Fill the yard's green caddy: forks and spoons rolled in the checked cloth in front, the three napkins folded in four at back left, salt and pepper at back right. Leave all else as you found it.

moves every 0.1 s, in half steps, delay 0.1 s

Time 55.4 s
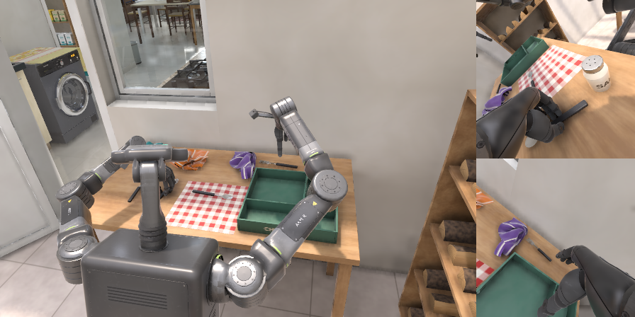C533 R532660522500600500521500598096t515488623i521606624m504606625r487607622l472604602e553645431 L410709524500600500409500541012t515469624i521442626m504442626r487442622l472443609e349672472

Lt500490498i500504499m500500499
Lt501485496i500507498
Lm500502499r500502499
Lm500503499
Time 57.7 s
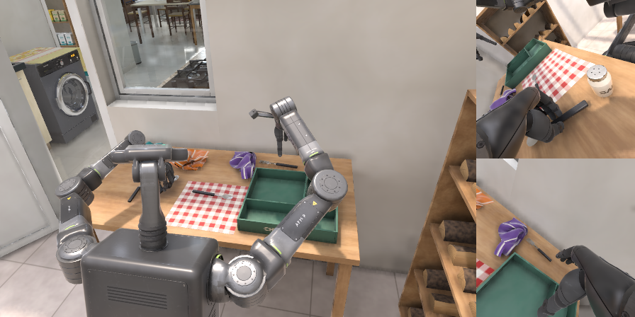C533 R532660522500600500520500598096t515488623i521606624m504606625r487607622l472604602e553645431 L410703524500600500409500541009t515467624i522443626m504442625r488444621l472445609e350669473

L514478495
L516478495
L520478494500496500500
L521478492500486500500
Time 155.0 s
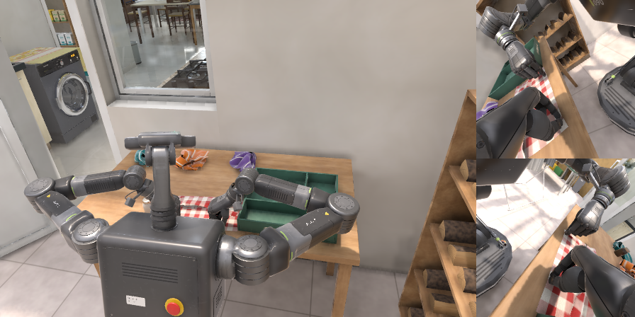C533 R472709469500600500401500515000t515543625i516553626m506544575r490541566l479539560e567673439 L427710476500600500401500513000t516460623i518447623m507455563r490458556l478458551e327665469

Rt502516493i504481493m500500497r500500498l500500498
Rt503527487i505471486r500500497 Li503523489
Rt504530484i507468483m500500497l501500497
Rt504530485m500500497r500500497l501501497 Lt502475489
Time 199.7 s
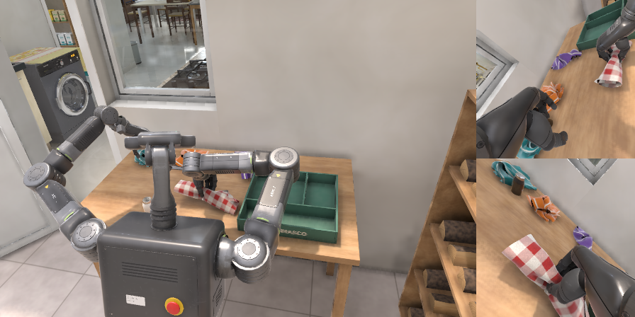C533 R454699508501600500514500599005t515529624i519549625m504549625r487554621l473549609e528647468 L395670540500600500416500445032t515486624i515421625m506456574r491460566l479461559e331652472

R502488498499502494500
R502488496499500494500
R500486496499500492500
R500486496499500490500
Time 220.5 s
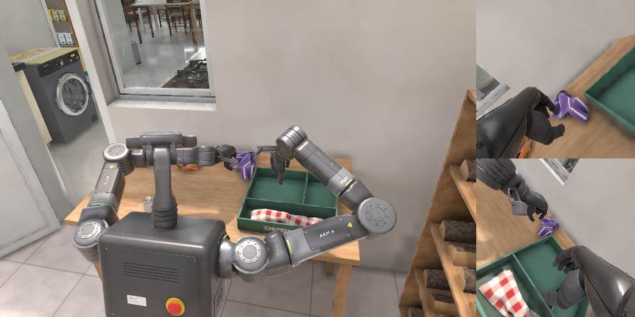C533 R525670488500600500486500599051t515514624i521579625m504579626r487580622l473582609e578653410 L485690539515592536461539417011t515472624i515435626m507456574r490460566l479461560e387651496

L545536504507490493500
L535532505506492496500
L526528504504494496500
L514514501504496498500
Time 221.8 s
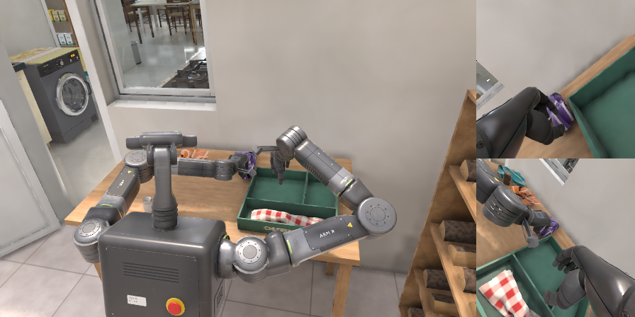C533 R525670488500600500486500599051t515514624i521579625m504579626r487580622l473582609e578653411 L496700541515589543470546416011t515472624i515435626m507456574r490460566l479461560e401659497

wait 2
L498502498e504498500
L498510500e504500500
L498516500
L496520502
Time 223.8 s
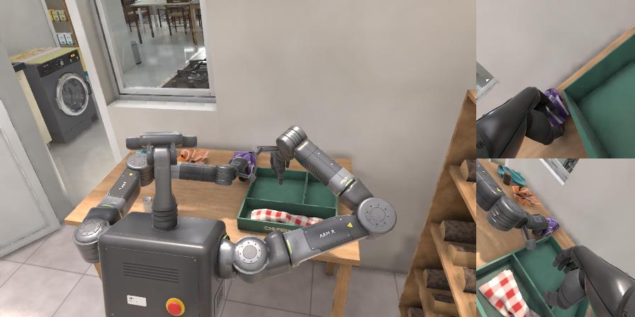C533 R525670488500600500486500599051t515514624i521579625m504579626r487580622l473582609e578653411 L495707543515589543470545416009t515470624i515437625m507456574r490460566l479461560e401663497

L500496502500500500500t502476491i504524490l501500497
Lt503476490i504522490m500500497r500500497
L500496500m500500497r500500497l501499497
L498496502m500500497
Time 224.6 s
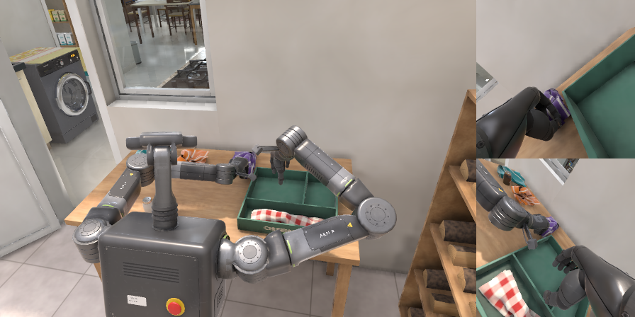C533 R525670488500600500486500599051t515514624i521579625m504579626r487580622l473582609e578653411 L496707544515589543470545416000t514458621i517449623m507456567r490460559l479460554e402663497

Lm500500497l500499498
Lt504479490i504521489
Lm500499498r499499499
Ll500499499
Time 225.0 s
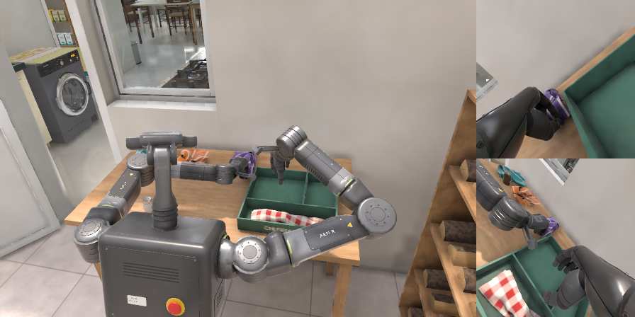C533 R525670488500600500486500599051t515514624i521579625m504579626r487580622l473582609e578653411 L496707544515589543470545416000t513458622i517450623m507456563r490459557l478459551e402663497

Lt505478490r500498499
hold
Li504521489
hold
L498498498i505522488
L498502498t505477490
L498506496i504522488
L498508496t505477489
L498508496
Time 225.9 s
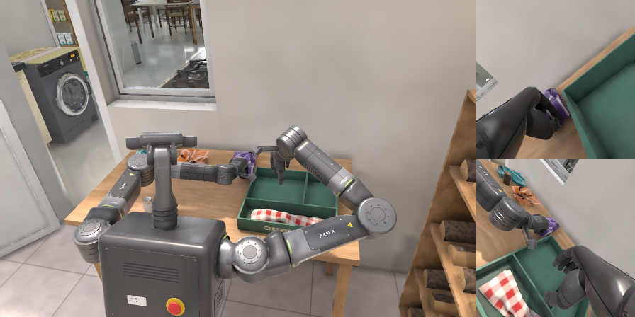C533 R525670488500600500486500599051t515514624i521579625m504579626r487580622l473582609e578653411 L496708544515589543470545416000t513458622i517450623m507455563r490457556l478458551e402664497

L498508498t505477489i504523488
L496506496r499500500
L493504493
L491502491t502501502i499500501m500501512r500503510l501503509
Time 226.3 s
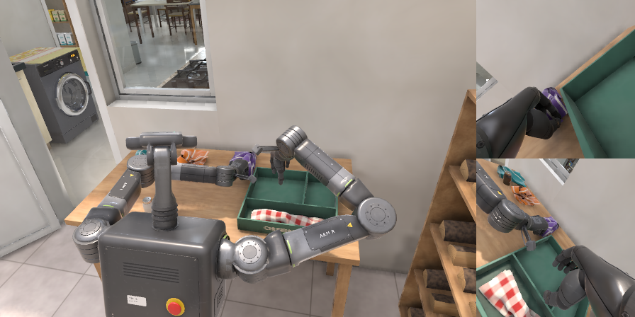C533 R525670488500600500486500599051t515514624i521579625m504579626r487580622l473582609e578653411 L495709543515589543470546416000t513456622i517449624m507455563r490457556l478458551e401665497

L489502487e496494500
L487502483t503501502i500503500
L484504481t502499502i501506499
L482504479t502498501i501507498
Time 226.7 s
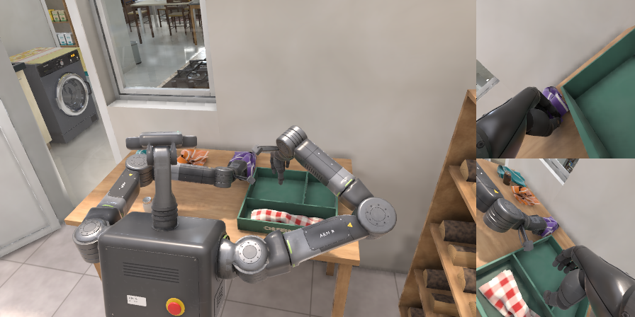C533 R525670488500600500486500599051t515514624i521579625m504579626r487580622l473582609e578653411 L494709542516589543470546416000t513456623i516445626m507456574r490460565l479461559e400663497

L482504479i501508498
L482504477t503495498i502513496m500500499
L482506477t504484492i504523490m500500497r500500498l500500498
L482506477t505474486i506533483r500500497l501500497
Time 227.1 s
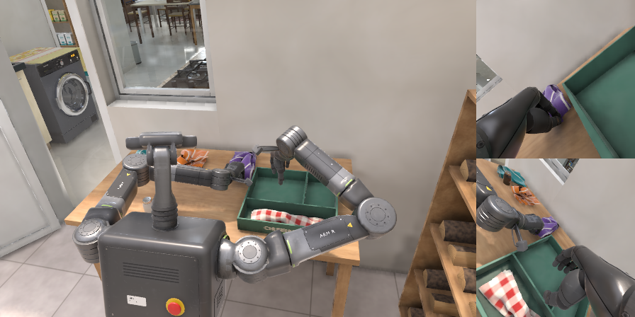C533 R525670488500600500486500599051t515514624i521579625m504579626r487580622l473582609e578653411 L491709538516589543470546416000t513454624i516445626m507456574r490460566l479461560e397663498

L482504477t505473486i506533483m500500497
L482502479m500500497r500500497l501499497
L484502481t508475487m500500497r500500497
L487502485m500500497l500500498
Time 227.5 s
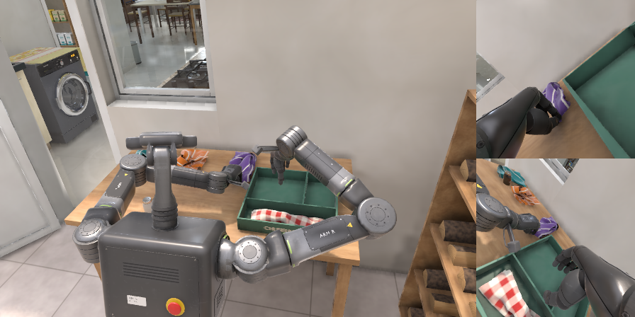C533 R525670488500600500486500599051t515514624i521579625m504579626r487580622l473582609e578653411 L489710534515589543470546416000t510453623i517449626m507456570r490460563l479461556e395664498

L489502487m500500497r500500497l500500498
L493500491m500500497l500500498e500494500
Lt509479491m500500497r500499497l500499498
Li504518489m500500497l500499498
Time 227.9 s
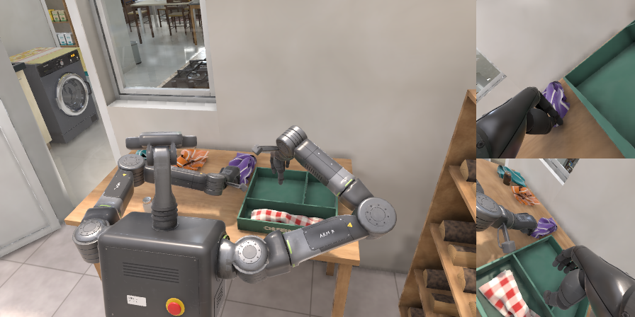C533 R525670488500600500486500599051t515514624i521579625m504579626r487580622l473582609e578653411 L487710532515589543470546416000t509447620i519461621m507455568r490460559l479460554e394663498

Lm500500497
Lm500500497r499499499l500499499
L498498498t510478489l500499499
Li504519488r500499499
Lr500498499
hold
Lt510479490
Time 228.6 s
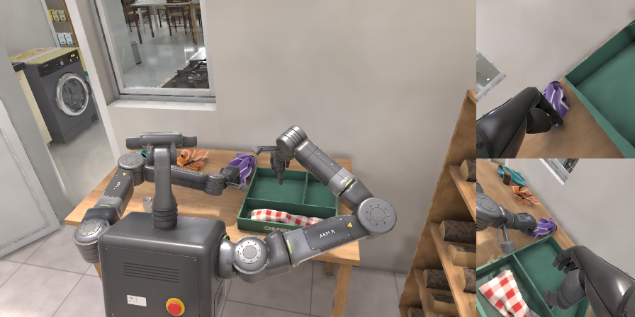C533 R525670488500600500486500599051t515514624i521579625m504579626r487580622l473582609e578653411 L487710532515589543470545416000t508447621i519461621m506453565r490457556l478459551e394663498

hold
Li504518488
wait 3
Li504517490
hold
hold
L498498500i504519488
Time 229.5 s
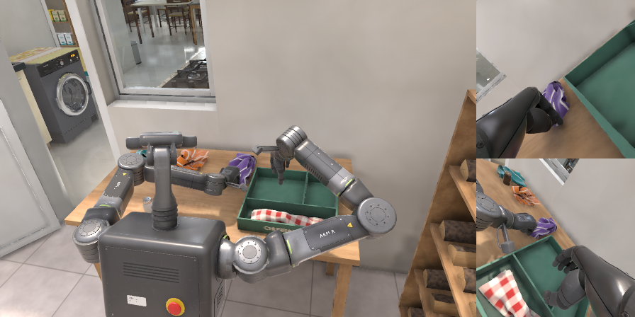C533 R525670488500600500486500599051t515514624i521579625m504579626r487580622l473582609e578653411 L487710532515589543470545416000t508448621i519461621m506453565r490457556l478459551e394663498

hold
Li504518488
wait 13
L498490498
L498484498i503516490m500501499
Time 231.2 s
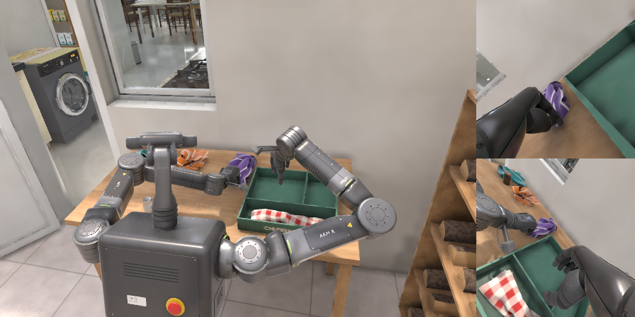C533 R525670488500600500486500599051t515514624i521579625m504579626r487580622l473582609e578653411 L487710532515589543470545416000t508447621i519462620m506453565r490457556l478459551e394662498

L498482500496500500500t508490495i501506496m500501500r500501502l500501501
L496486500492502503500t507511502i498485504m500503505r500501504l501502506
L496486502486504505500t504523503i496475505m500504507r500503507l501502505
L496486502485506507500t504522503i496472505r500502507
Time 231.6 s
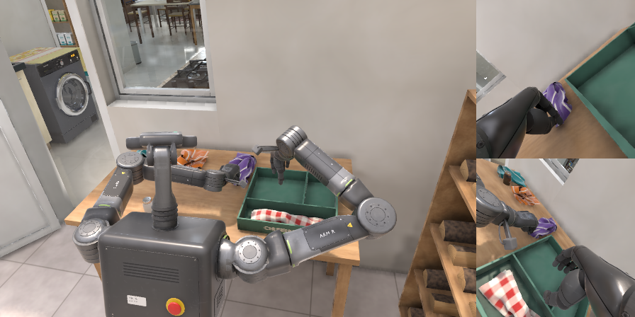C533 R525670488500600500486500599051t515514624i521579625m504579626r487580622l473582609e578653411 L487707532514591540469542415000t508449620i519460620m506455568r490458559l479460554e393661498

L496482504481506508500t503522504i497474506m500501505r500501505l500500502
L494482504479506510500t505513502i499487502r500500502
L494480504477506510500i499496500r500500502l500500502
L494482502477506510500l500500502e504478498
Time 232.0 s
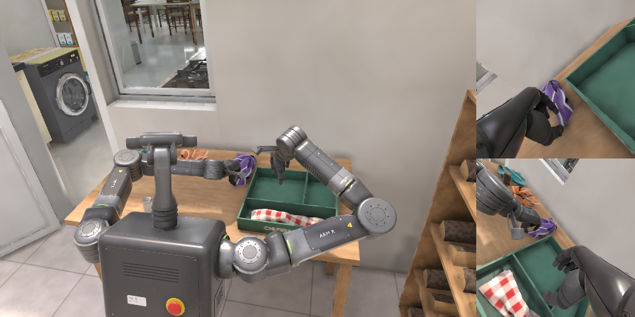C533 R525670488500600500486500599051t515514624i521579625m504579626r487580622l473582609e578653411 L486705533510596527463529412013t513472624i516433626m506457574r490460565l479461557e392658498

L494480504477506510500e508480497
L494482504477506510500e508482497
L496482502479506508500
L496484502481506508500
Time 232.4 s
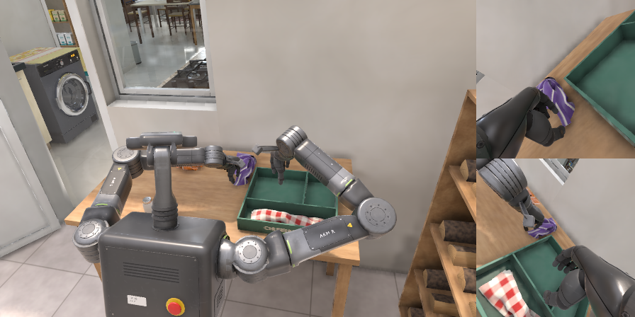C533 R525670488500600500486500599051t515514624i521579625m504579626r487580622l473582609e578653411 L485702533504599509458510410015t515474624i515432625m506457575r490460566l478461559e393654497

L496486502485504507500
L496490500486504505500
hold
hold
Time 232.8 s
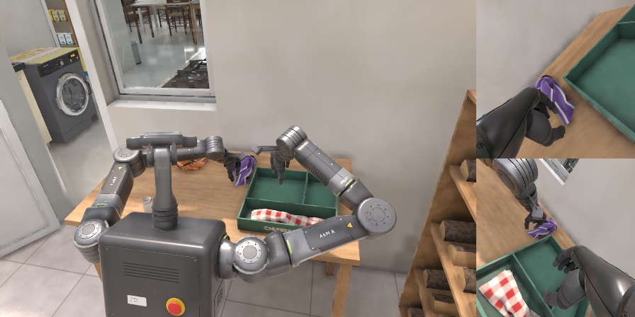C533 R525670488500600500486500599051t515514624i521579625m504579626r487580622l473582609e578653411 L485700533501600500455500411015t515474624i515432625m506457575r490460566l478461559e394653497

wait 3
L498498500
hold
L498498500
hold
hold
L498500502500498500500
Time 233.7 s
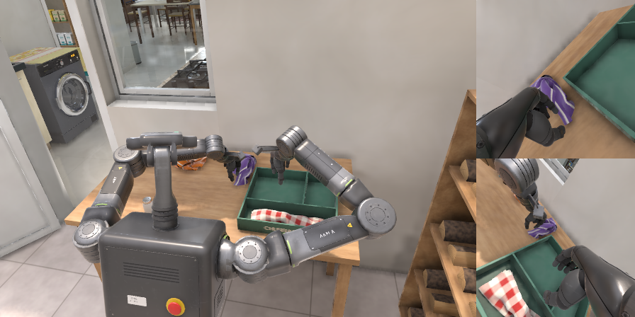C533 R525670488500600500486500599051t515514624i521579625m504579626r487580622l473582609e578653411 L485700533500600500455500411015t515474624i515432625m506457575r490460566l478461559e394653497

L501502508500496500500
L503506512500492500500
L505510516500492500500
L505514516500490500500
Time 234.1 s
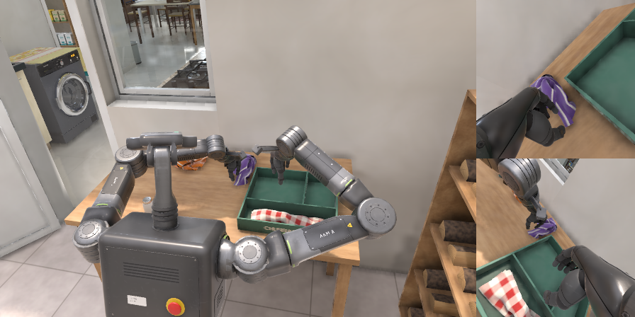C533 R525670488500600500486500599051t515514624i521579625m504579626r487580622l473582609e578653411 L485701535500600500458500409015t515474624i515432625m506457575r490460566l478461559e396654497

L503516516500490500500
L503518512500488500500
L503520510502488500500
L502522506502490500500
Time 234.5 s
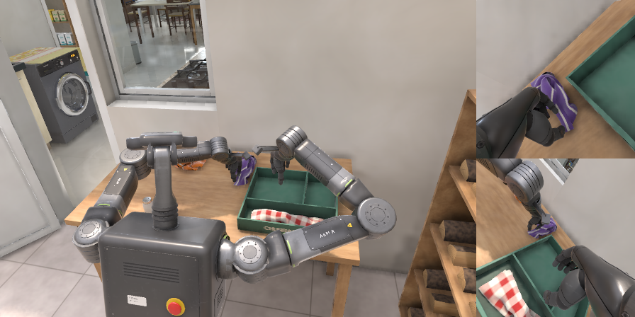C533 R525670488500600500486500599051t515514624i521579625m504579626r487580622l473582609e578653411 L486705538500600500466500406015t515474624i515432625m506457575r490460566l478461559e400656497

L500522504500490500500
L498518502500492500500
L498512500500494500500
hold
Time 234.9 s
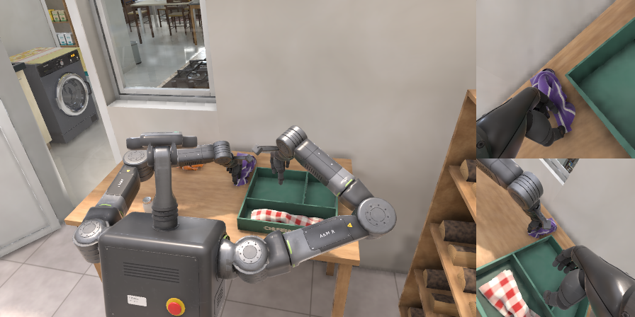C533 R525670488500600500486500599051t515514624i521579625m504579626r487580622l473582609e578653411 L487709539500600500471500404015t515474624i515432625m506457575r490460566l478461559e401658497

hold
Li500499500
hold
L498502498
Lt501497500i501502500
Lt501489498i501509498m500500498r500499498l501500499
L498502498t502482495i502516495m500500497r500500497l501500497
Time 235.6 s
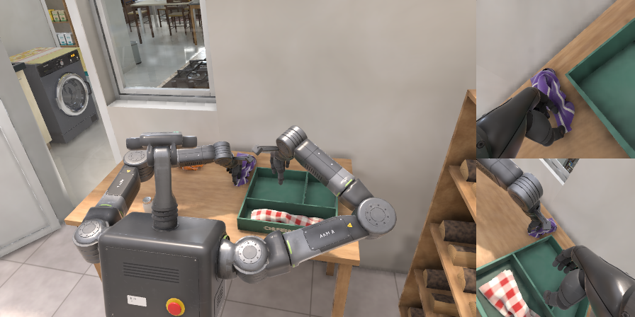C533 R525670488500600500486500599051t515514624i521579625m504579626r487580622l473582609e578653411 L487709539500600500471500404013t515473624i515433625m506457574r490460566l478461559e401658497

Lt502481494i503517494m500500497
L498500500i502512496m500500497r500500497
Lm500500497r500500497l500500498
Lm500500497r500500497l501499498
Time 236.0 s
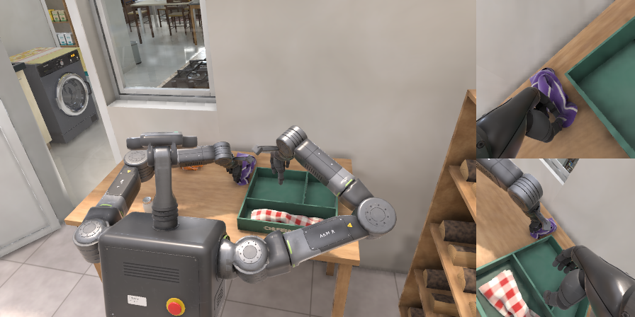C533 R525670488500600500486500599051t515514624i521579625m504579626r487580622l473582609e578653411 L487710539500600500471500404000t516460621i517445622m507457570r490460562l479461556e402658497

Lt501491497i501508497m500500497r500500497l501499498
L498498500i501509497m500500497r500500497l500499498
Lt500490497i501510497m500500497l500500498
L498498500t501490497m500500497r500499498l500500498
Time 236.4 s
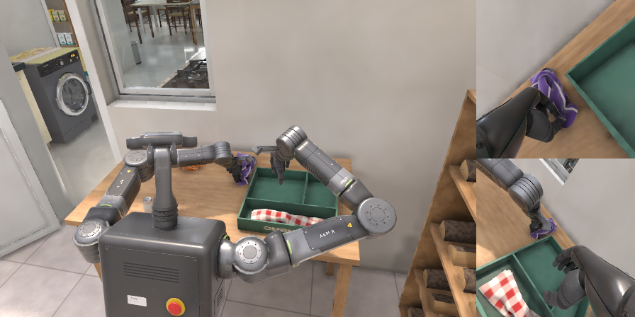C533 R525670488500600500486500599051t515514624i521579625m504579626r487580622l473582609e578653411 L487710539500600500471500404000t516460621i517445622m507457567r490460559l479459553e402658497

L498498500t501488496i502511496m500500497l500499498
Lm500499498r500499498
L500500502r499499499
Li502512496m500499499r499499499
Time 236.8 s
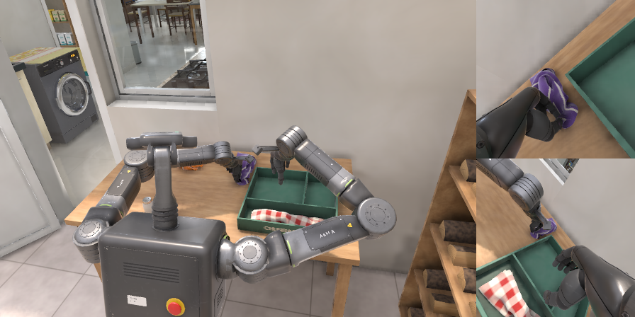C533 R525670488500600500486500599051t515514624i521579625m504579626r487580622l473582609e578653411 L487710540500600500471500404000t516460622i517446623m507456564r490459557l478459551e402658497

Lr499498499
Lt501487495
L498500498t501486495i502512495
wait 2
Lt501485495i502513495
hold
L498500498
Lt501485494
Lt501484494i502514494
hold
Rt500498501i499504501m500496498r500499500 Li503514494
Rt500490501i497512501m500480487r501485494l501493500
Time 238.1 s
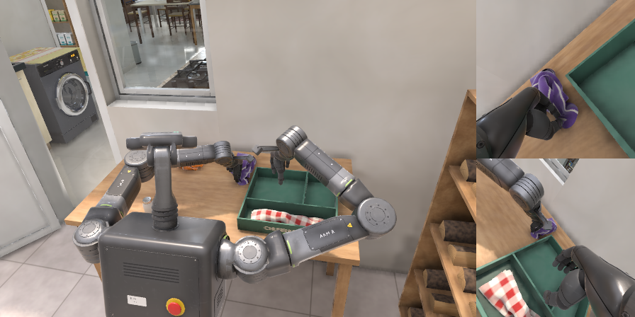C533 R525670488500600500486500599051t515514624i521579625m504579626r487580622l473582609e578653411 L487709540500600500471500404000t516460623i516446624m507455563r490457556l478458551e402658497

Rt500481501i495520500m501467468r502466477l503475492
Rt500480499i495520498m502472459r502464457l506460473
Rt500484498i496513497m502485468r500477456l504467457 Li501515494
Ri498506498r501493469l502484460
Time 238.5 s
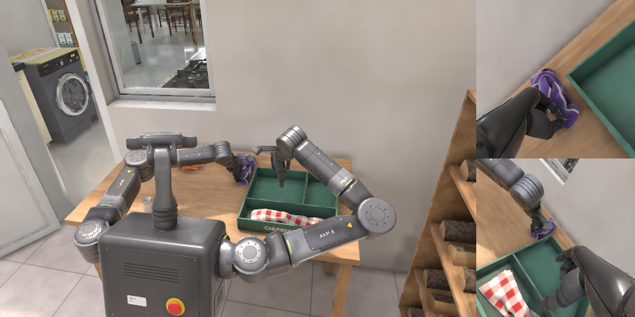C533 R525670488500600500486500599065t515493625i516602625m506545588r488542588l478547592e578653411 L487709540500600500471500404000t517460623i518446624m507455563r490457556l478458551e402658497

Rm500498493r501499490l501497480
Rm500500495r501500498
Rm500501496r500500498l501500498
hold
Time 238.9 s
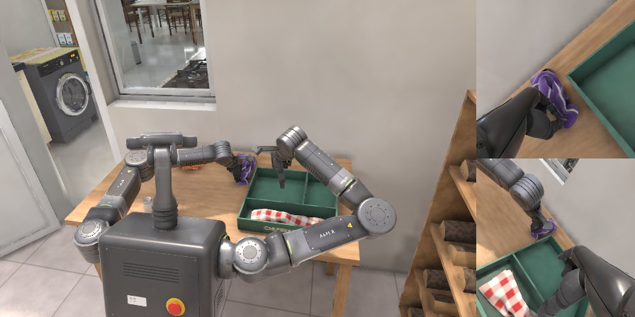C533 R525670488500600500486500599071t515488623i515606624m506543576r490539570l479539563e578653411 L487709540500600500471500404000t516460623i517446624m507455563r490457556l478458551e402658497

Rr500500498 Lt501483493
Rr500501499l500500498
Rr500501499
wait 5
Rt500506502i500498501 L496498498e502494498
Rt500512502i500493502 L496492498
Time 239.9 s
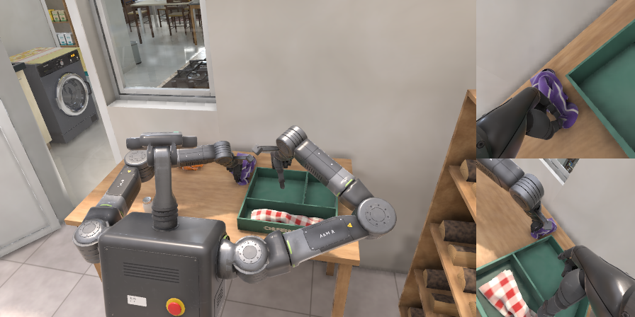C533 R525670488500600500486500599071t515488623i515606624m506544575r490540566l479539559e578653411 L487709540500600500471500404000t516460623i517446624m507455563r490457556l478458551e402658497

Rt500515501i500489502 L496486498
Ri500488501 L496482498
Rt500508499i500489500 L494476499
Rt500510500i500490500 L494474499
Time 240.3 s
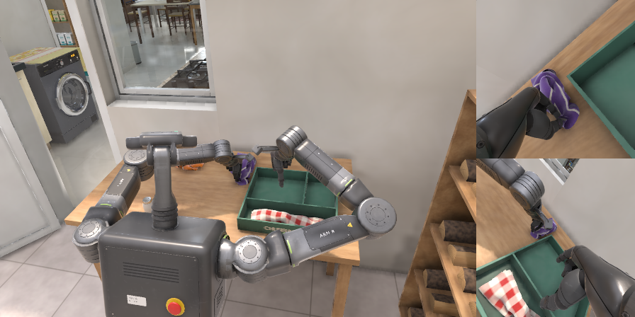C533 R525670488500600500486500599049t515504625i515592626m506544575r490540566l479539559e578653411 L487707540500600500471500404000t516460623i517446624m507455563r490457556l478458551e402656496

Rt500512500i500490500 L494470501502500498500
Rt500506500i500489500 L494468501504502498500
Rt500503500i500496500 L492464501506502498500
Rt500502500i500496500 L492458501506504498500
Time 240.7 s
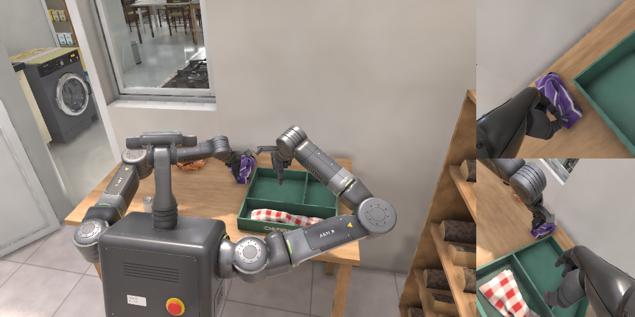C533 R525670488500600500486500599032t515514625i515579626m506544575r490540566l479539559e578653411 L486702540501600502470502405000t516460623i517446624m507455563r490457556l478458551e400654496

L490450503508504495500
Rt500501500i500496500m500500499 L490444503508504495500e486476497
Rt501507499i501491499m500500498r500500498l500500499 L486440501508506495500i502515493e480470496
Rt500501500i500500499m500500499r500500499l500501500 L486436499508506495500
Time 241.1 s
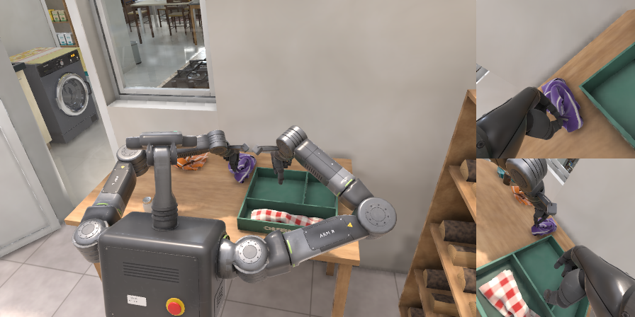C533 R525670488500600500486500599030t515516625i515577626m506544575r490540566l479539559e578653411 L485694541503600506469506405000t516460623i517446624m507455563r490457556l478458551e397651496

Ri500502500m500500501l500500501 L484432499510506495500
Rm500500501r500500501l500500501 L484428501512506495500
L482424500512508495500
L478422500511506493500
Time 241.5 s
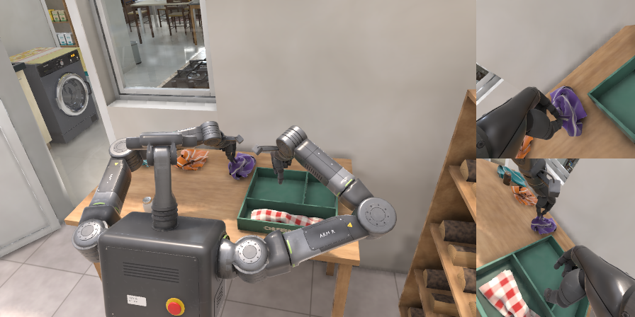C533 R525670488500600500486500599028t515517625i515577626m506544574r490540566l478539560e578653411 L482680542507599513464514408000t516460623i516446624m507455563r490457556l478458551e391644495

R496496502500502504500 L476420498511508493500e469470491
R495496508501504510500 L474418496511508493500
R493496513501504516500 L474416496511508493500
R493496517500506518500 L473416494511508493500
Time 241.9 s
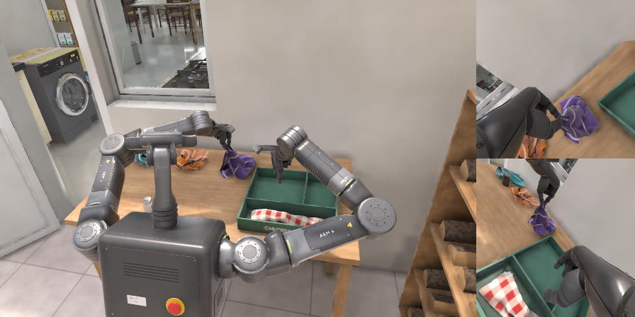C533 R525670489496600501487499599028t515517625i515577626m506544574r490540566l478539560e578653411 L478665542512597520461523411000t516460623i516446624m507455563r490457556l478458551e385638493

R492494519500506522500 L471416494513508493500
R490494523502508524500 L471414492513508493500e471474486
R488492523502508528500 L469416493513506493500e469474485
R488494525503508530500 L469416491514508495500e471476484
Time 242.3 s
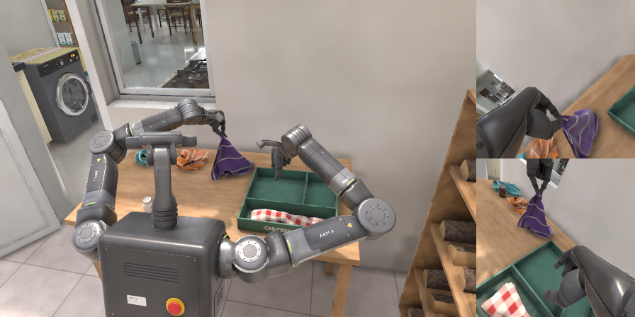C533 R523669492483599501491498600028t515517625i515577626m506544574r490540566l478539560e578655411 L474651541517595526458531415000t516460623i516446624m507455563r490457556l478458551e380635491

R488492527503510532500 L467420489512508495500e469480485
R488494529501510532500 L465420489511508493500
R486494529501510532500 L465422487511506493500
R486494529501510534500 L465426487511506493500
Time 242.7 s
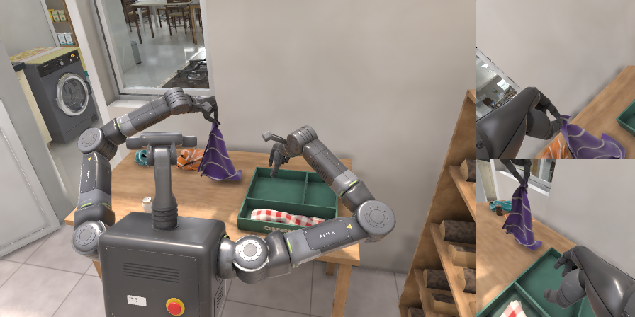C533 R520668498464593503498496600028t515517625i515577626m506544574r490540566l478539560e578657411 L468635540522592533455540420000t516460623i516446624m507455563r490457556l478458551e374630488

R486496529503510534500 L467430487512508495500
R486496529503510534500 L467432487512508495500
R486496529503510534500 L467436487510506495500e475486484
R486494529501510534500 L467440485509506493500
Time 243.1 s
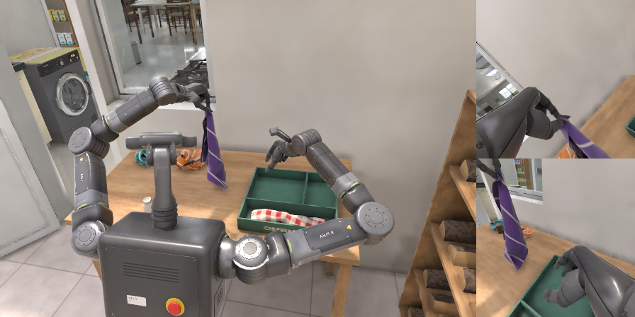C533 R517667504444583507505495600028t515517625i515577626m506544574r490540566l478539560e578659412 L462622538527588539453547426000t516460623i516446624m507455563r490457556l478458551e369628485

R486494527501510532500 L467444485510506495500
R486496525501510530500 L469452485510506495500
R488498525502510528500 L471454486508504495500
R488496523502508528500 L475462484506504496500
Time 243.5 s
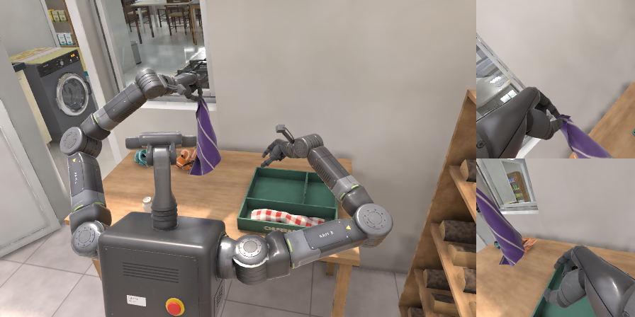C533 R514666511427567512514497599028t515517625i515577626m506544574r490540566l478539560e578663413 L456610535532584544452554431000t516460623i516446624m507455563r490457556l478458551e364626482

R488496519502508524500 L477468486506502498500
R489496517500506522500 L479474488506502498500
R491496513502506518500e499504506 L485484491
R493498511501504514500e500502502
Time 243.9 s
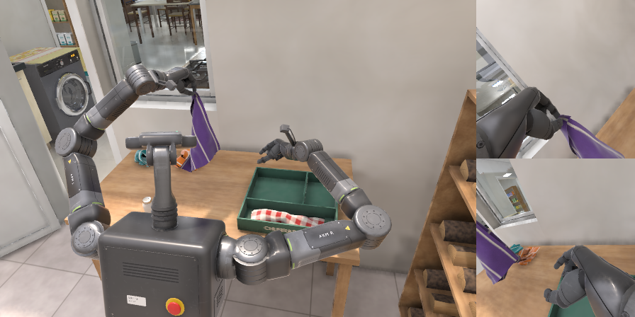C533 R512665515418554516518499598028t515517625i515577626m506544574r490540566l478539560e578664414 L452604533534582546451558434000t516460623i516446624m507455563r490457556l478458551e361626481

R497498506501504508500
R498498502
hold
hold
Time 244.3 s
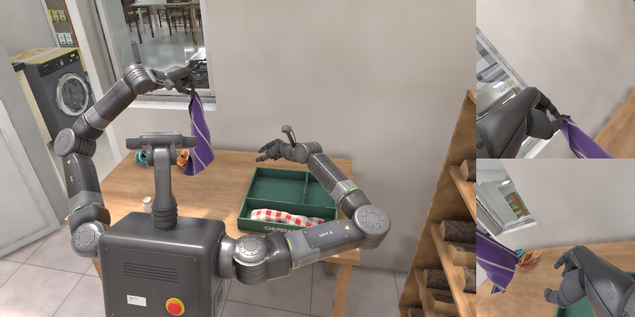C533 R511665516415550518520500598028t515517625i515577626m506544574r490540566l478539560e578664414 L452604533534582546451558434000t516460623i516446624m507455563r490457556l478458551e361626481

L498496498
hold
hold
R496496498
